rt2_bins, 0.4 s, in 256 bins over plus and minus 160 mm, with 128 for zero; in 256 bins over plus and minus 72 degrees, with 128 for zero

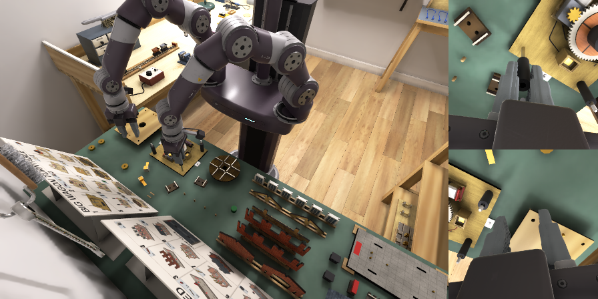R 454 -277 893, 1 1 -100, 64 -77 0, 36. L 416 -69 851, 0 0 -100, -92 -39 0, 15. Base. Camera 731 349 1508, -52 -36 -77, -58 82 1

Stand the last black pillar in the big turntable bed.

0 128 128 128 128 128 128 159 128 127 105 128 128 128 237 128 128 128
